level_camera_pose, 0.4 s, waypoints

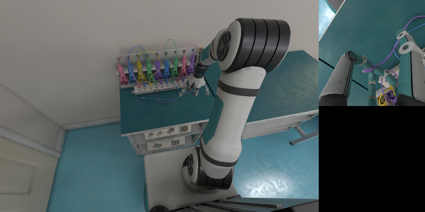R 217 665 560, 0 100 0, -6 0 100, 11, tips 0 -14 132, 89 -29 145, 7 10 131, -8 11 132, -91 -30 144. Base. Head -10 56. Camera 756, 0 83 56, 100 0 0
R554666390500600500494500600011t500500500i500500500m500500500r500500500l500500500 B500500500 E500500

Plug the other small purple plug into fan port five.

R554672390500600499494501600000t500508494m497495496r503492495l501500501
